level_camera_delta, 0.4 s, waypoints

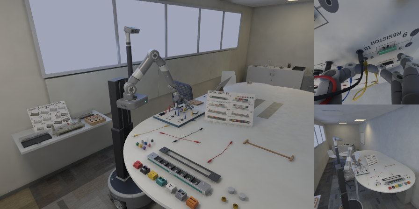R 258 744 1819, 39 81 -43, 89 -21 41, 4, tips 0 -16 159, 30 94 177, 0 11 161, -30 94 177. Base. Camera 798, -1 35 94, 100 2 0

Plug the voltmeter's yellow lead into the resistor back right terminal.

R502507502500500500496t500517489i500500500m500474482r500500500 B500500500
